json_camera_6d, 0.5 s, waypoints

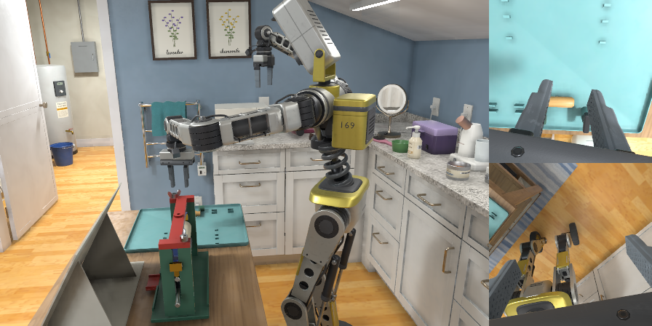R 85 -346 1706, 2 96 28, 47 -26 84, 110. L -227 72 1376, 3 96 28, -99 1 10, 38. Base. Camera 635, -2 -96 -28
{"right": {"position": [0.085, -0.346, 1.706], "rotation": [-0.883, -0.114, 0.455, 0.469, -0.261, 0.844], "gripper": 0.110}, "left": {"position": [-0.227, 0.072, 1.376], "rotation": [-0.094, 0.280, -0.956, -0.995, 0.006, 0.100], "gripper": 0.038}, "base": [0.000, 0.000, 0.000]}

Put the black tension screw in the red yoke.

{"right": {"position": [0.085, -0.346, 1.706], "rotation": [-0.883, -0.114, 0.455, 0.468, -0.260, 0.844], "gripper": 0.110}, "left": {"position": [-0.279, 0.104, 1.524], "rotation": [0.101, 0.278, -0.955, -0.995, 0.049, -0.091], "gripper": 0.038}, "base": [0.000, 0.000, 0.000]}
